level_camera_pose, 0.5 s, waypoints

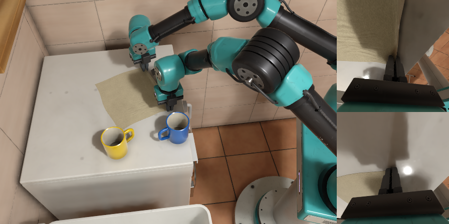R -125 884 892, -2 100 -1, 91 2 42, 2. L -21 884 682, -2 100 -1, 95 2 31, 2. Camera 898, -2 80 59, 100 3 0
R469721473498600499591502542002 L495721420498600499595502531002

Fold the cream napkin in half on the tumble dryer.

R469714473498600499591502542005 L495714421498600499595502531006
